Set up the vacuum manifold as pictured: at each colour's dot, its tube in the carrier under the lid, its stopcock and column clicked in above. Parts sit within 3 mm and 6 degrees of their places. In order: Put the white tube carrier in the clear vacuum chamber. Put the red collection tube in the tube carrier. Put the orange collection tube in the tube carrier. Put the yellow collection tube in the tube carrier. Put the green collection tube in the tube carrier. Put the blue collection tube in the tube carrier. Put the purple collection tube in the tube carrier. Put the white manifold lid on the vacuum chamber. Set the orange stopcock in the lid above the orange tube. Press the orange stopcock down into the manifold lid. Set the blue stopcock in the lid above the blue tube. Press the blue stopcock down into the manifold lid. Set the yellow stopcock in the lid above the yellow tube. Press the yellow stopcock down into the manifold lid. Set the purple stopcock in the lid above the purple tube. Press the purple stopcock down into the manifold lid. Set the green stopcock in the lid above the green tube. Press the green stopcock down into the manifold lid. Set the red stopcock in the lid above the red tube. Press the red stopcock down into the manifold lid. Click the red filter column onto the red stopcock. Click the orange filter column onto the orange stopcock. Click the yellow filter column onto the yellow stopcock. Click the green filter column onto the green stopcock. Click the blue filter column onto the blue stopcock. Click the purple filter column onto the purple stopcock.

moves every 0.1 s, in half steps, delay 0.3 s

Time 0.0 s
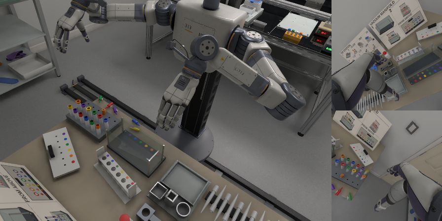C546 R424626454500600500441500419096t515488623i521606624m504606625r487607622l472604602e429628539 L520632373500600500559500581096t515512623i521394624m504394625r487393622l472396602e610618380

hold
B500500506
B500500520
B500500538
B500500552
B500500559
B500500557
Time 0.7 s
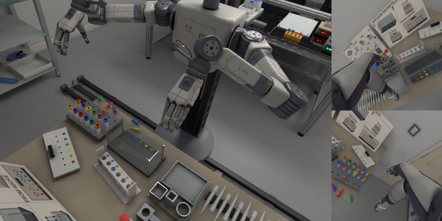C546 R426626449500600500444500417096t515488623i521606624m504606625r487607622l472604602e428628536 L525632371500600500556500583096t515512623i521394624m504394625r487393622l472396602e613618381

B500500548
B500500532
B500500513
hold
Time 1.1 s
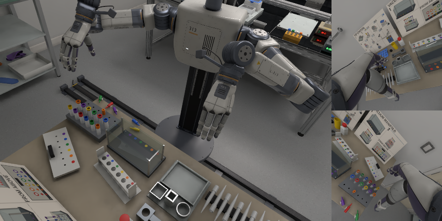C546 R439626425500600500459500409096t515488623i521606624m504606625r487607622l472604602e426628512 L551632365499600500541500591096t515512623i521394624m504394625r487393622l472396602e635619390

hold
R500498500 L500496500 B500500501
R502488500e500488500 L502488500e500488500
R502472498e500472500 L502474498e502474500
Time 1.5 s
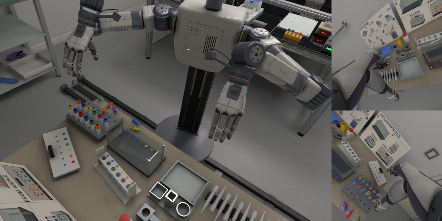C546 R443626420500600500463500407096t515488623i521606624m504606625r487607622l472604602e427628504 L556632365500600500537500593096t515512623i521394624m504394625r487393622l472396602e642619395

R500458500e500458500 L500460500e500460500
R498450502e500452496 L498448502e500452500
R500450502e500456494 L500448502e498454500
R500458500e502460494 L500456500e500460498
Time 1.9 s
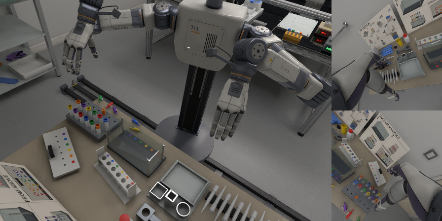C546 R443622419500600500463500407096t515488623i521606624m504606625r487607622l472604602e427625503 L557628365500600500537500593096t515512623i521394624m504394625r487393622l472396602e642616395

R502456498e500458498 L500456498e500458500
R500462498e500460500 L500462500e500462500
R500462500e500462500 L500464500e502464500
R500462502e500462500 L500462500e500462500
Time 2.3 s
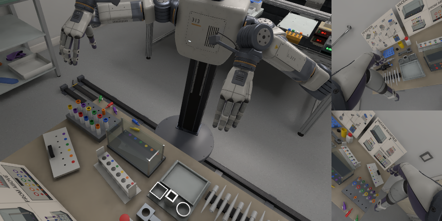C546 R443613420500600500463500407096t515488623i521606624m504606625r487607622l472604602e427616502 L557618365500600500537500593096t515512623i521394624m504394625r487393622l472396602e641607394

R500464500e500462500 L500464500e502464500
R500466500e500464500 L500466500e502466500
R500466500e500466500 L500468500e500466500
R500468500e500466500 L500466500e502466500
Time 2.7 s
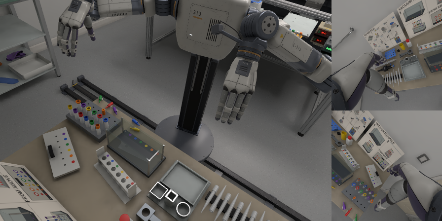C546 R443605420500600500463500407096t515488623i521606624m504606625r487607622l472604602e427608502 L557610365500600500537500593096t515512623i521394624m504394625r487393622l472396602e641599394

R500470500e502468498 L500468500e502468500
R500462500e500462500 L500462500e500464500
R500462500e500462500 L500464500e500464500
R500466500e500464502 L500466500e500466500
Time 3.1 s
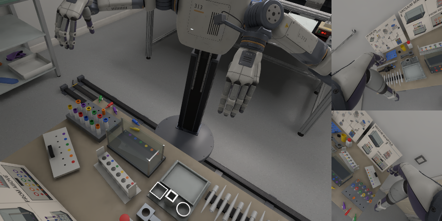C546 R443598420500600500463500407096t515488623i521606624m504606625r487607622l472604602e427601502 L557604365500600500537500593096t515512623i521394624m504394625r487393622l472396602e641592394

R500476500e500468506 L500474500e504468502
R500486500e500478506 Le504480502
hold
hold
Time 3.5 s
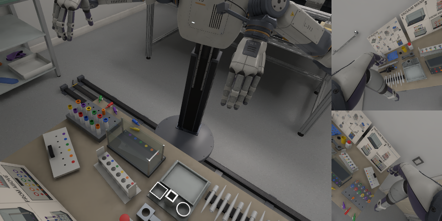C546 R443591420500600500463500407096t515488623i521606624m504606625r487607622l472604602e427594503 L557597365500600500537500593096t515512623i521394624m504394625r487393622l472396602e641585394

hold
hold
hold
Rm500499500
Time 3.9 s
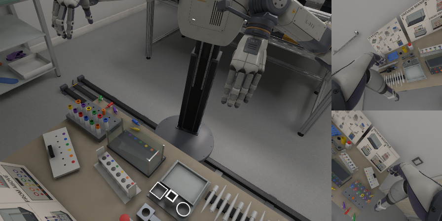C546 R443590420500600500463500407096t515488623i521606624m504606625r487607622l472604602e427592503 L557596365500600500537500593096t515512623i521394624m504394625r487393622l472396602e642583395

R500500500i498500500m500488501r500494501l500499500
Ri496500500m500457488r500467498l502482507
Ri495500500m501442464r502438474l505451500
Rm502456455r502445453l507438474
Ri498500500m502480465r503469452l505456455
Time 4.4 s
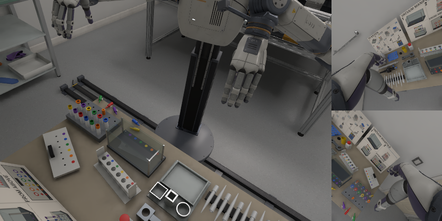C546 R443590420500600500463500407096t515488623i520606624m504599626r487603622l472603603e427592503 L557596365500600500537500593096t515512623i521394624m504394625r487393622l472396602e642582395

Rm501495485l503484459
Rm501498493r500499491l500499480
Rm500500495r501500498
Rr501500498l501500498
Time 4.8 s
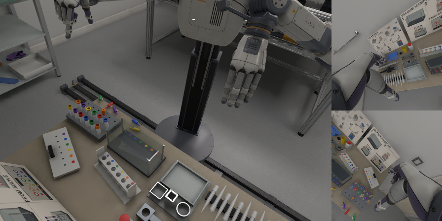C546 R443590420500600500463500407072t515488623i516604624m506544580r490540574l478538572e427592503 L557596365500600500537500593096t515512623i521394624m504394625r487393622l472396602e642582395

R504502498500500498500m500500499r500500498l501501499
R510502495498498494500r500501496
R519506490497496490500
R525508484495496484500e500504502
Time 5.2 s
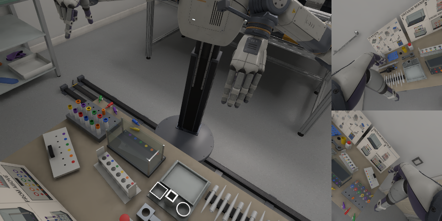C546 R443590420500600500463500407072t515488623i516605624m506544574r491539569l479538561e427592503 L557596365500600500537500593096t515512623i521394624m504394625r487393622l472396602e642582395

R534510481494494477500e502504498
R542508477494494471500e502508496
R552508476493492465500e502510496
R560506475491494457500e502510498
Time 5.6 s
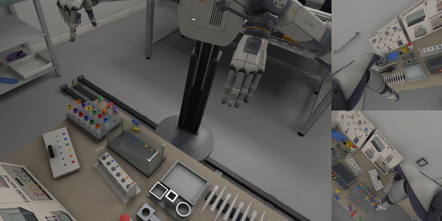C546 R447591417509600498465501406072t515488623i515605624m506543575r490540566l479539560e427593503 L557596365500600500537500593096t515512623i521394624m504394625r487393622l472396602e642582395

R566502473492494451500e502512498
R573496472492496445500e502512498
R577488472493498437500e502512500
R576478474496500429500e504518498
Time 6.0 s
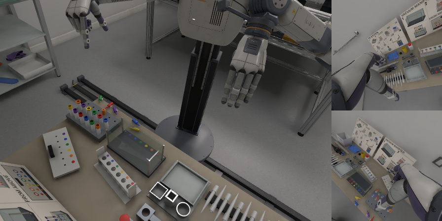C546 R459592412534594494470504405072t515488623i515606624m506543575r490540566l479539560e427594502 L557596365500600500537500593096t515512623i521394624m504394625r487393622l472396602e642582395

R570468476498502424500e504520498
R564456473501504416500e504520500
R554448472506506408500e506524497
R537438469510510402500e506524498
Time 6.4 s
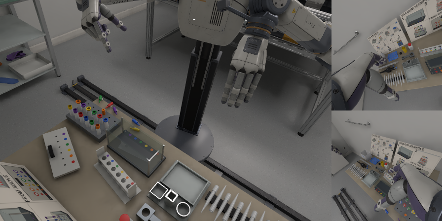C546 R476588406571570491475512404072t515488623i515606624m506543575r490540566l479539560e428597502 L557596365500600500537500593096t515512623i521394624m504394625r487393622l472396602e642582395

R517434465514514397500e506526500
R491432459519516393500e506524502
R470438455523516392500e508526501
R452450454527514392500e508526501
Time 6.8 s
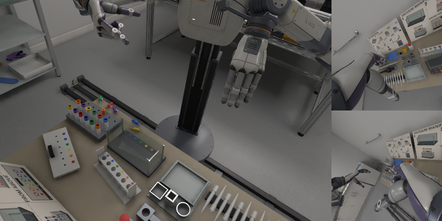C546 R487575400598514487484530406072t515488623i515606624m506543575r490540566l479539560e429601501 L557596365500600500537500593096t515512623i521394624m504394625r487393622l472396602e642582395

R441466455529512396500e508526501
R443480461528510406500e508524501
R450492468525506418500e508522499
R460504473522502428500e506516498
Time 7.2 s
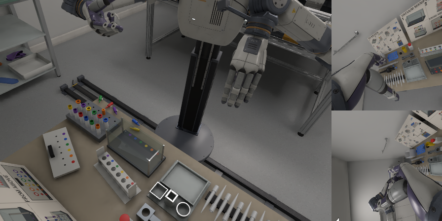C546 R479561391581448474505549413072t515488623i515606624m506543575r490540566l479539560e430606501 L557596365500600500537500593096t515512623i521394624m504394625r487393622l472396602e642582395

R468514473521500434500e506514497
R472524472525500436500e506514497
R473538468529500438500e506514497
R475550468533500440500e506514497
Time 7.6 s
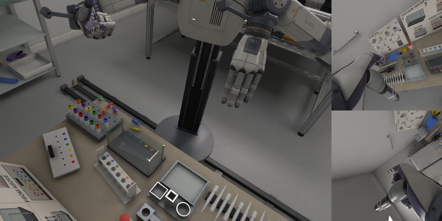C546 R468558384541418461531553421072t515488623i515606624m506543575r490540566l479539560e432610501 L557596365500600500537500593096t515512623i521394624m504394625r487393622l472396602e642582395

R481562468537498441500e506514498
R488576469541498443500e506514498
R496586470545496445500
R504594472546494448500
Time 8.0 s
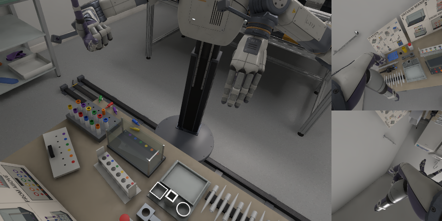C546 R461567377505418444554550432072t515488623i515606624m506543575r490540566l479539560e433613500 L557596365500600500537500593096t515512623i521394624m504394625r487393622l472396602e642582395

R516600479548492450500e506514498
R527602486548490452500e506514498
R539604493548486454500e506514498
R548604500550484454500e506512497
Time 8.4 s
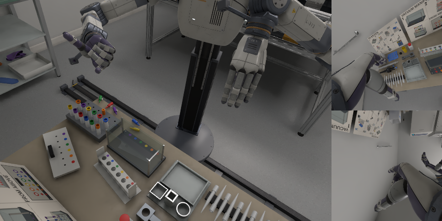C546 R460585370479442421574543448072t515488623i515606624m506543575r490540566l479539560e434615500 L557596365500600500537500593096t515512623i521394624m504394625r487393622l472396602e642582395

R556604501556482452500e511514489
R557596487563484447500e519516465
R541568463564494449500e527514438
R519540443560506455500e535510419
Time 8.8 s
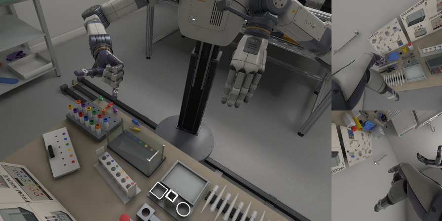C546 R468608368475479406590530469072t515488623i515606624m506543575r490540566l479539560e435618499 L557596365500600500537500593096t515512623i521394624m504394625r487393622l472396602e642582395

R499518438553516464500e539502413
R491508443549522468500e543498417
R492502453546526472500e543490421
R495502461546530472500e542486427
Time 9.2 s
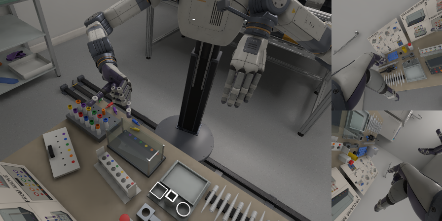C546 R474622361477527407597508479072t515488623i515606624m506543575r490540566l479539560e440621488 L557596365500600500537500593096t515512623i521394624m504394625r487393622l472396602e642582395

R498502470542530473500e542484431
R502502476540530475500e541484439
R505500482538528477500e539482445
R509500487534528481500e536482451
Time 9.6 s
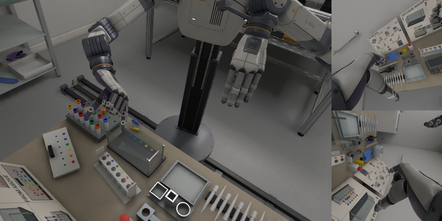C546 R473625352472560426593497462072t515488623i515606624m506543575r490540566l479539560e449620472 L557596365500600500537500593096t515512623i521394624m504394625r487393622l472396602e642582395

R511498493532526483500e534482457
R512498495527524484500e531484462
R514498497525520486500e529484468
R514498499521518490500e524486474
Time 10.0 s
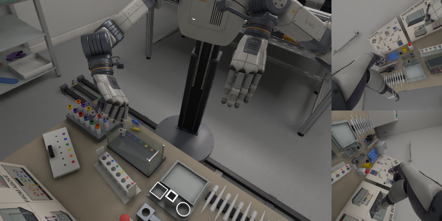C546 R474626350470581449583495444072t515488623i515606624m506543575r490540566l479539560e456617461 L557596365500600500537500593096t515512623i521394624m504394625r487393622l472396602e642582395

R510498501519514492500e520486480
R508498503515512493500e515490483
R506498502510508495500e513494489
R504500500506506497500
